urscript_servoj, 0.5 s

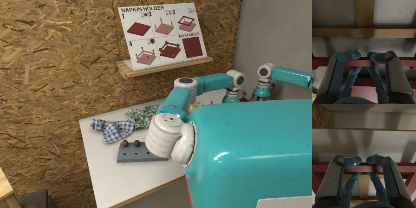R joints 76 52 -65 75 87 -90 -121, 561 -288 33, -1 0 -100, -93 36 1, 19, tips 0 -16 122, 16 0 122, 0 17 122, -16 0 122. L joints 95 4 -74 55 -91 88 -42, 475 -88 35, -1 0 -100, -36 -93 0, 19, tips 0 18 122, 18 0 122, 0 -14 122, -15 0 122. Torso joints 375. Base. Camera -369 307 603, 87 -2 -49, -4 -100 -4
servoj([1.3285, 0.9084, -1.1348, 1.3167, 1.5120, -1.5791, -2.1096]) # right
rq_move(216) # right
set_thumb([0.000, -0.016, 0.122]) # right
set_index([0.016, 0.000, 0.122]) # right
set_middle([0.000, 0.017, 0.122]) # right
set_ring([-0.016, 0.000, 0.122]) # right
servoj([1.6599, 0.0621, -1.2853, 0.9521, -1.5840, 1.5443, -0.7337]) # left
rq_move(217) # left
set_thumb([0.000, 0.018, 0.122]) # left
set_index([0.018, 0.000, 0.122]) # left
set_middle([0.000, -0.014, 0.122]) # left
set_ring([-0.015, 0.000, 0.122]) # left
set_torso([0.375])
set_base([0.000, 0.000, 0.0000])

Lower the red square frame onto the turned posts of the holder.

servoj([1.4106, 0.9335, -1.0919, 1.3205, 1.5605, -1.6845, -2.1032]) # right
rq_move(246) # right
set_thumb([0.000, 0.004, 0.109]) # right
set_index([-0.014, 0.000, 0.101]) # right
set_middle([-0.001, -0.015, 0.100]) # right
set_ring([0.014, 0.000, 0.101]) # right
servoj([1.7486, 0.0990, -1.2316, 0.9663, -1.5281, 1.6270, -0.7254]) # left
rq_move(247) # left
set_thumb([0.000, -0.001, 0.111]) # left
set_index([-0.011, 0.001, 0.103]) # left
set_middle([0.001, 0.012, 0.104]) # left
set_ring([0.013, 0.001, 0.103]) # left
set_base([0.000, 0.000, 0.0001])
